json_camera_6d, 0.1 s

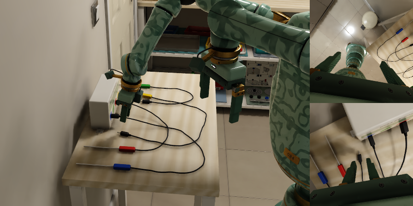R -104 45 1441, -18 81 56, 26 -51 82, 28. L 150 4 971, 0 85 53, -46 -47 75, 110. Base. Camera 878, 1 -85 -53
{"right": {"position": [-0.104, 0.045, 1.441], "rotation": [-0.948, -0.295, 0.118, 0.260, -0.506, 0.822], "gripper": 0.028}, "left": {"position": [0.150, 0.004, 0.971], "rotation": [-0.888, 0.240, -0.392, -0.459, -0.470, 0.754], "gripper": 0.110}, "base": [0.000, 0.000, 0.000]}

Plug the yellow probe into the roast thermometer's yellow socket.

{"right": {"position": [-0.097, 0.059, 1.437], "rotation": [-0.929, -0.325, 0.177, 0.326, -0.493, 0.807], "gripper": 0.028}, "left": {"position": [0.150, 0.003, 0.971], "rotation": [-0.888, 0.239, -0.392, -0.459, -0.470, 0.754], "gripper": 0.110}, "base": [0.000, 0.000, 0.000]}
